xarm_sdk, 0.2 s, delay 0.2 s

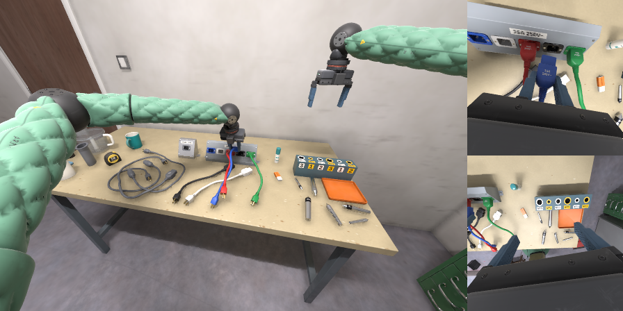R 800 -363 372, 0 0 -100, 0 -100 0, 110. L 844 1 135, 29 -12 -95, -29 -96 3, 34. Camera 153 -2 542, 84 1 -55, 1 -100 0
right.set_servo_cartesian([800.3, -363.3, 372.3, 180.0, 0.1, 0.0])
right.set_gripper_position(850)
left.set_servo_cartesian([844.4, 1.5, 135.5, 178.2, -18.0, -16.1])
left.set_gripper_position(262)

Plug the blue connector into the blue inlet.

right.set_servo_cartesian([800.2, -363.2, 372.5, 180.0, 0.2, 0.0])
left.set_servo_cartesian([880.3, 70.2, 166.3, 179.9, -13.0, -10.6])
left.set_gripper_position(0)
